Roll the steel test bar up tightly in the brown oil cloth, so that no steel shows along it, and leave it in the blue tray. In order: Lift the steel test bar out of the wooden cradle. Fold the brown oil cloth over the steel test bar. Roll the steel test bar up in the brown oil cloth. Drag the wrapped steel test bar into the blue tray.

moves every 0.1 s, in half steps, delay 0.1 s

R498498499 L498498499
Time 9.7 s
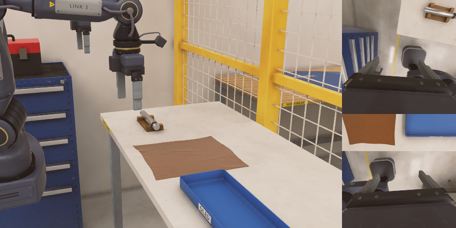C518 R472577497500600500543500410110e398511474 L407569661500600500544500410110e340512621

B502497499
B508488496
B515475492
B522463489
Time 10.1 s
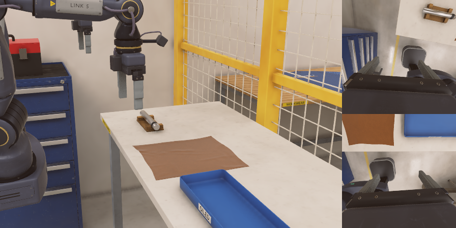C518 R474577495500600500543500410110e400511472 L411569660500600499543499410110e343512620

R504504493 B527454486
B530449484
B532446483
B531448484
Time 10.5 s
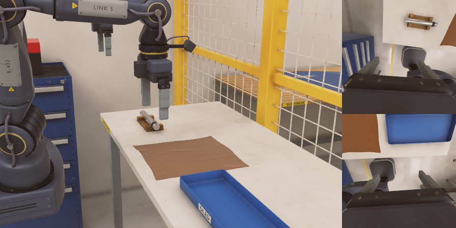C518 R492577476500600500539500408110e414511459 L435568644500600500539500408110e363512608

B529451485
B525459487
B518470490
L492500504 B511482494
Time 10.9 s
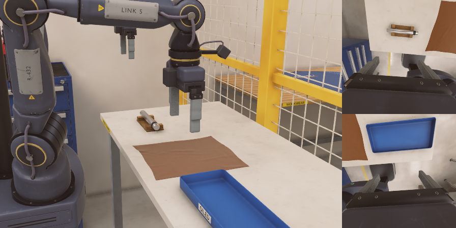C518 R509578457500600500535500406110e432511441 L460568626500600500535500406110e389512593

hold
hold
hold
hold
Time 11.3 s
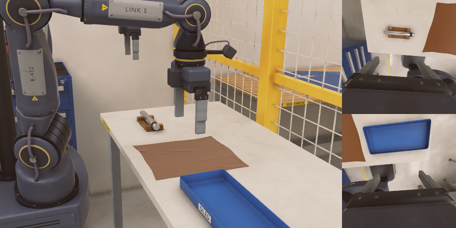C518 R509577456500600500534500406110e433511439 L461569626500600500535500406110e390512592

hold
hold
hold
R495510515500484500460 L501514503500516500460
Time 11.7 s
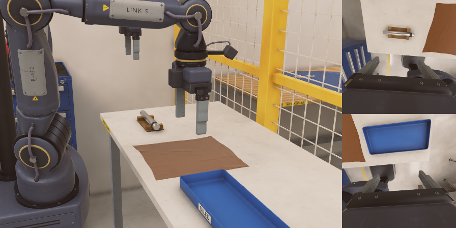C518 R510577456500600500534500406110e434511439 L461569625500600500535500406110e391512592

R492522533500468500460 L509532505500532500460
R488534551500452500460 L515548507500548500460
R486538558500444500460 L517554507500556500500
R485540562500442500460 L517558507501558498460
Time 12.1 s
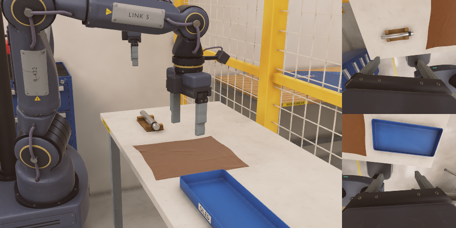C518 R508583463500600500557500418081e435511439 L464576627499600500510500400099e393513593

R485540562500440500460 L518560508501560498463
R485540560500440500460 L518558508500560500500
R485542562503440499466 L518560508500560500500
R485542562503440499500 L518558508501560498500
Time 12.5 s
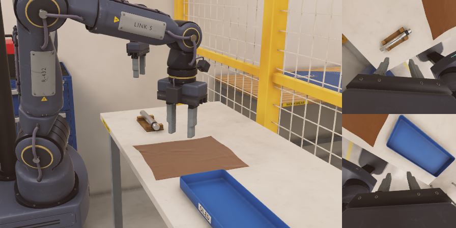C518 R505592477500600499587500450036e439512440 L468589628499600500467499406055e398514595

R485542562500440500500 L517558507501560498500
R486542565500440500500 L518560508500562500500
R486542563502440501500 L520560509500560500500
R485540562502440501500 L518558508501560498500
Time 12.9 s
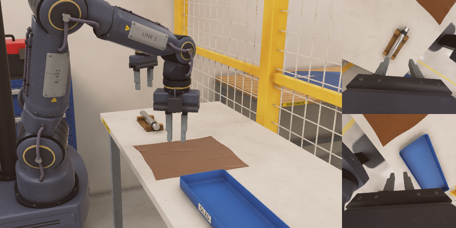C518 R502602492500600500600500497024e449514442 L473603631499600499426499433055e406518601

R486538558500444500500 L517554507501556498500
R489532549501454498500 L513546506501548498500
R491524535501466498500 L510532503500534500500
R492512518502480501500 L504516501500520500500
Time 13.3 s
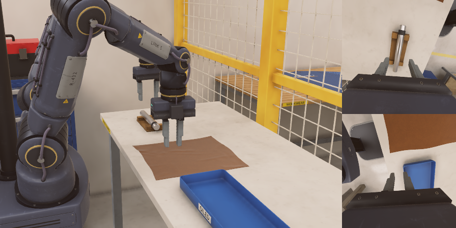C518 R500608501500600500596500528024e456516445 L476613632500600499408500460055e410521604

hold
hold
hold
hold
hold
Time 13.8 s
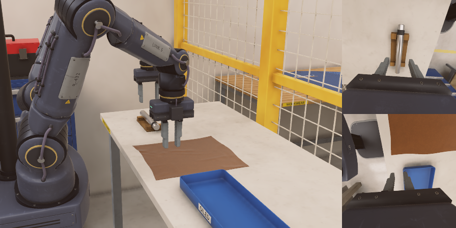C518 R500609503499600500594500534024e458516446 L476614632500600499406500465055e411522605

R499498497 L497496497
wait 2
R499498497
hold
L498504499
L498526499
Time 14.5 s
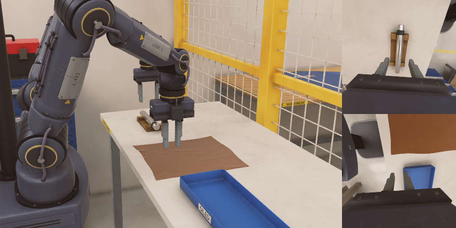C518 R500609503499600500594500534024e458516446 L476614632500600499406500465055e410522605

L496548501
R498500499 L496558501
L496558501
L498550499
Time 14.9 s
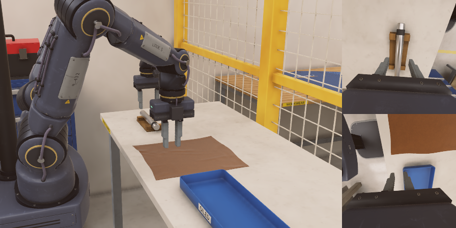C518 R500609503499600500594500534024e458516446 L476624632500600499406499465055e414525607

L498546499
L500540500
L498534499501500498460
L498520499501500498460
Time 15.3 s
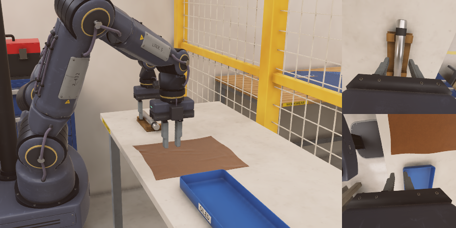C518 R500609503499600500594500534024e458516446 L476632632500600499406500465055e417527609

L498506499500500500460
hold
L499498497502500501460
L499498497502500501466
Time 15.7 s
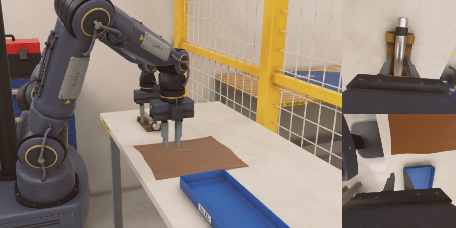C518 R500609503499600500594500534024e458516446 L476635633500600499406500465027e418528610

L497498497500500500500
hold
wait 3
L499474491
L502448482
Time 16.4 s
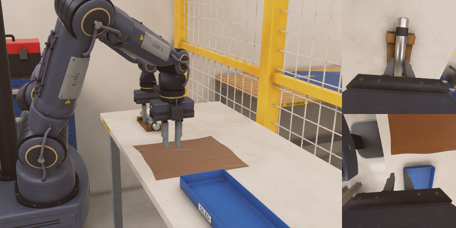C518 R500609503499600500594500534024e458516446 L476635633500600500406500465024e418528610

L509426457
L518418430
L524442409
L528468398
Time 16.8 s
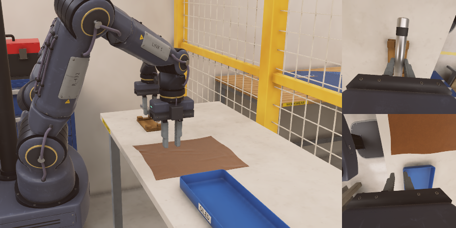C518 R500609503499600500594500534024e458516446 L478622622500600500406500465024e414522603

L529490389
L528494391500502500500
L528494391
L528492391
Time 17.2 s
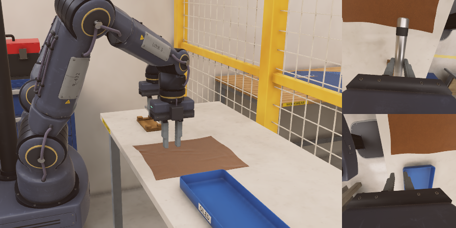C518 R500609503499600500594500534024e458516446 L484620603500600500406500465024e417521599

L528494391498502499500
L529494389
L527500393
L528506391
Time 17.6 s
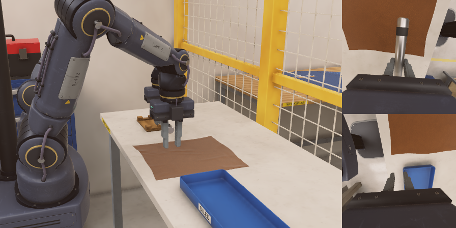C518 R500609503499600500594500534024e458516446 L491620580500600500406500466024e425521592

L527516395
L526526399
L520528418
L514520443
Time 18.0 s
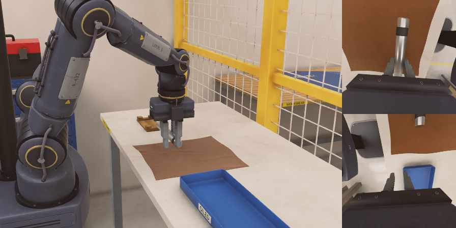C518 R500609502499600500594500534024e458516446 L498626556500600500406500466024e438525581

L505508470
L501500490
hold
hold
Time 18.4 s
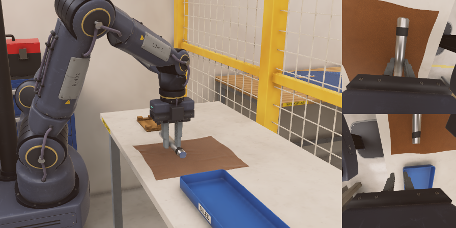C518 R500609502499600500594500534024e458516446 L499628550500600500406500466024e440526579

hold
hold
L497494501
L497494503
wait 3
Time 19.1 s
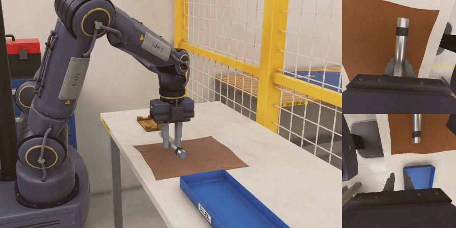C518 R500609502499600500594500534024e458516446 L499628551500600500406500466024e440526579

L494514498
L492532498
L492536499
L494524498
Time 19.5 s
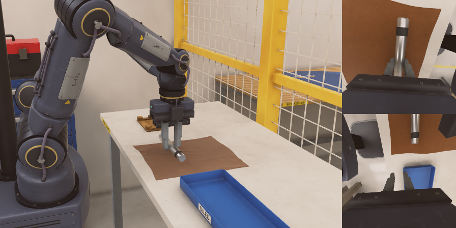C518 R500609502499600500594500534024e458516446 L499632550500600500406500466024e442527579

L494518498
L496518499500500500513
L497510501
hold
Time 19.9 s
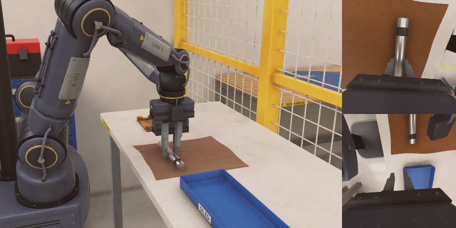C518 R500609502499600500594500534024e458516446 L498638550500600500406500466025e445529578

L497500501
hold
hold
R497502503 L497494501
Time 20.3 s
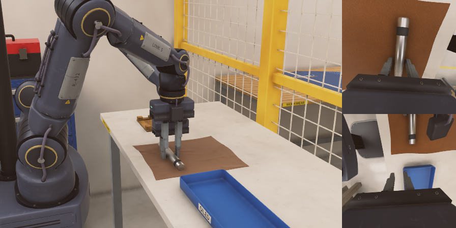C518 R500609502499600500594500534024e458516446 L498638550500600500406500466037e445529578

R488516519 L496472501
R480532538 L490450505500500500486
R473546552 L464452522
R469552557 L434472544
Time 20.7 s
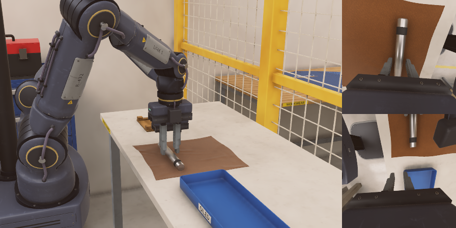C518 R498613506499600500594500534024e461517448 L498633551500600500406500466037e442527579

R467554559 L415486555
R469552557 L413496556
R474554548 L427508546
R480556538e542526545 L447520534
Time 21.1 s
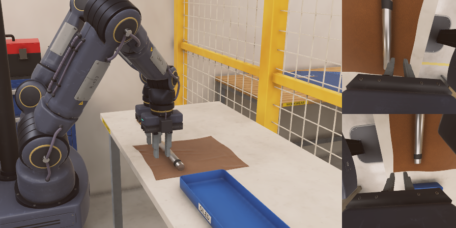C518 R492624518499600500594501534024e471521458 L482629560500600500406500466023e428520585

R489552522e535524534 L471532520
R494544511e528520525 L487536507
R497528503e515512513 L496524501
Re505504504 L496508499
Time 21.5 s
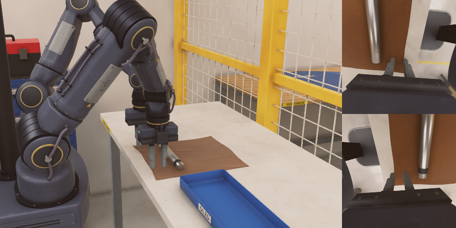C518 R489635524499600500594501534024e478525466 L475635565500600499406500466023e426520588

hold
hold
hold
hold
L501500498
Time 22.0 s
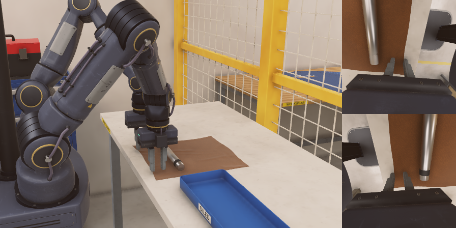C518 R489637524499600500594500534024e478526466 L475637565500600500406499466023e427520587

hold
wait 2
R498500499 L500500500
R500504500 L500504500
R500508500 L500508500
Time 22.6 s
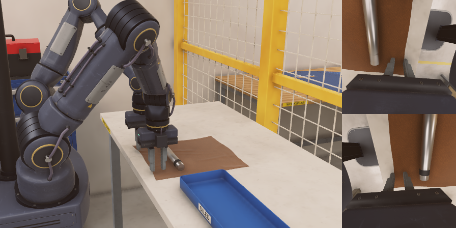C518 R489637524499600500594500534024e479526466 L475637565500600500406499466023e428520587

R500510500 L500510500
R500510500 L498508499
R498510499 L498508499
R498498499 L498498499
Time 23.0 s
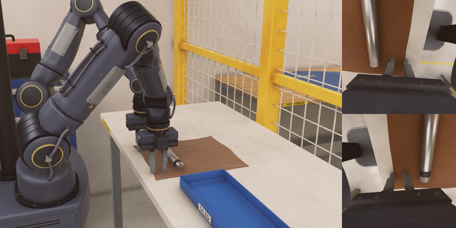C518 R489639524499600500594500534024e479527467 L475639565500600500406499466023e429521587

hold
hold
hold
hold
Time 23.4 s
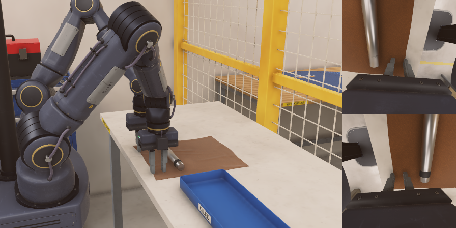C518 R489639524499600500594501534024e479527467 L475639565500600500406499466023e429521587

hold
R501502498499502497500 L498500499501500498500
R501504498499502497490 L500502500501500498477
R504504501499502497490 L504502501
R508504502500500500490 L508502502
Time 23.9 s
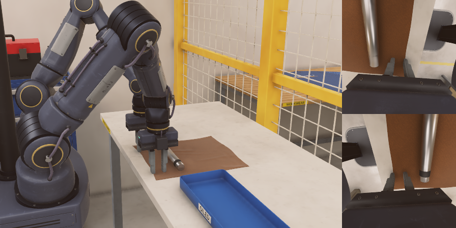C518 R490639524500600500594500533024e479527468 L476639565500600500406500466024e429521587

R510504503 L509502505
R510504501500500500493 L509502505
R506504500500500500493
R503504499500500500493 L500502500
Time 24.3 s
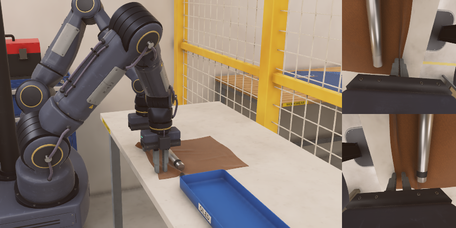C518 R492639525500600500594500533011e480527468 L478639566500600500406500466002e430522587

hold
R499504497
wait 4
R510486501 L508484502
R522466505 L519464506
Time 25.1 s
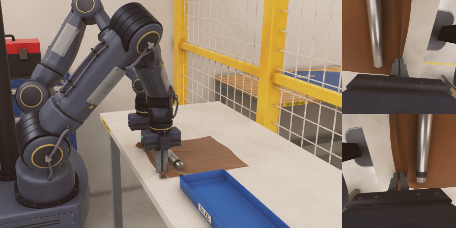C518 R492639525500600500594500533007e480528468 L478639566500600500406500466002e430522587

R532454510501502498495 L530452512
R538454514 L538454514
R543468516 L544468514
R529486509 L529486509
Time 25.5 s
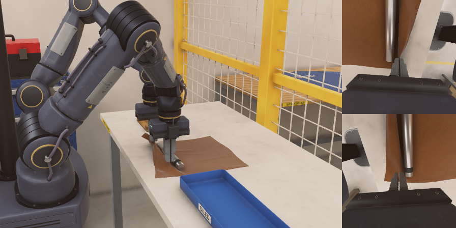C518 R499630527501600500595499533000e479526466 L485630569500600500406500466002e428521589

L510498503
R498498499
hold
R492498498500500500524 L492500498
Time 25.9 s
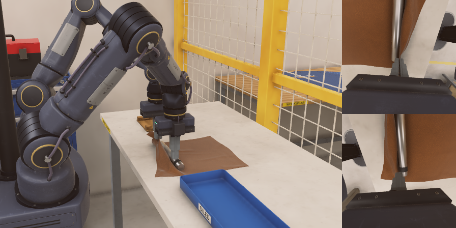C518 R502629528501600500595499533000e480527466 L487629569500600500406500466002e429522589

R475498492 L477504493
R458500487500498500500 L462510488
R452512485 L460522487
R458524487 L468532488
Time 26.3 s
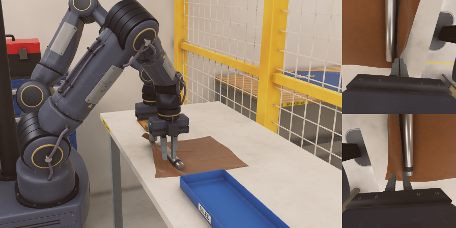C518 R495630526501600500594499533024e477525465 L481632567501600500406500466002e427520588

R464530489 L476536490
R469526490 L480530491
R483512495 L487516496
R494502498
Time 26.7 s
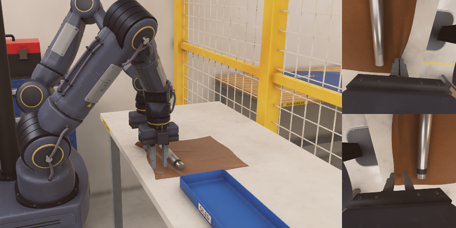C518 R490635524500600500594500533024e477525466 L478638566500600500406500466002e429521588

hold
hold
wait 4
R499508502
R501516503
